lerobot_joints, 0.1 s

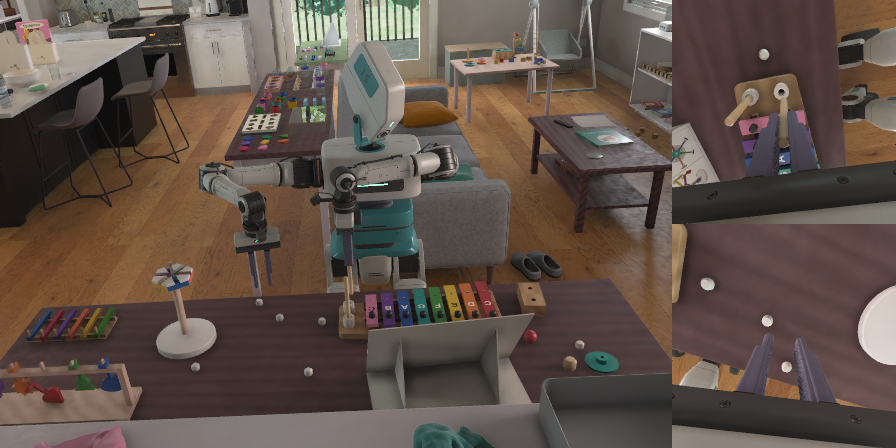R joints 115 65 -108 103 -79 92 26, 440 -350 889, 0 0 -100, 19 -98 0, 29. L joints 114 -6 -98 69 117 -90 -20, 436 -88 945, -1 1 -100, -100 5 1, 11. Torso joints 249. Base. Camera 1961 -49 1830, -89 -4 -45, -1 100 -7
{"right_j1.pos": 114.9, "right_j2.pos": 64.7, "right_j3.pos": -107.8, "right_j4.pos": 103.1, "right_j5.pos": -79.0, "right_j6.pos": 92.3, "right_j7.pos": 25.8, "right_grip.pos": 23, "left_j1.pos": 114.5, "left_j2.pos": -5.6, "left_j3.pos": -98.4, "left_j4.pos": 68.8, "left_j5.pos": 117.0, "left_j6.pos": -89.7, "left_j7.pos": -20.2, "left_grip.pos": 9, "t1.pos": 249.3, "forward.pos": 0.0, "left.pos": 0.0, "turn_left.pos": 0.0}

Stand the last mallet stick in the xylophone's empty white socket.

{"right_j1.pos": 114.9, "right_j2.pos": 64.8, "right_j3.pos": -107.8, "right_j4.pos": 103.1, "right_j5.pos": -79.0, "right_j6.pos": 92.3, "right_j7.pos": 25.8, "right_grip.pos": 23, "left_j1.pos": 112.5, "left_j2.pos": -7.0, "left_j3.pos": -99.1, "left_j4.pos": 68.3, "left_j5.pos": 115.2, "left_j6.pos": -87.8, "left_j7.pos": -19.6, "left_grip.pos": 0, "t1.pos": 249.3, "forward.pos": 0.0, "left.pos": 0.0, "turn_left.pos": 0.0}
